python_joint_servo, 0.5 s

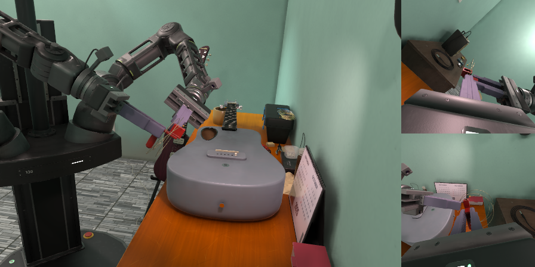R joints -15 21 17 113 -101 1 -120, 570 138 1036, 59 64 -49, 79 -56 23, 13. L joints -87 -36 -97 122 -123 -29 -90, 566 184 1035, 68 -72 -13, -53 -60 60, 0. Torso joints 476. Camera 1132 -165 1265, -75 56 -34, 58 81 4
right.servo_j([-0.269, 0.365, 0.298, 1.971, -1.770, 0.010, -2.089])
right.gripper.move(0.013)
left.servo_j([-1.513, -0.622, -1.699, 2.136, -2.149, -0.512, -1.570])
left.gripper.move(0.000)
torso.move(0.476)

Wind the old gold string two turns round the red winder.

right.servo_j([-0.254, 0.366, 0.311, 1.971, -1.433, 0.003, -1.882])
right.gripper.move(0.000)
left.servo_j([-1.580, -0.656, -1.717, 2.111, -2.170, -0.472, -1.637])
torso.move(0.477)
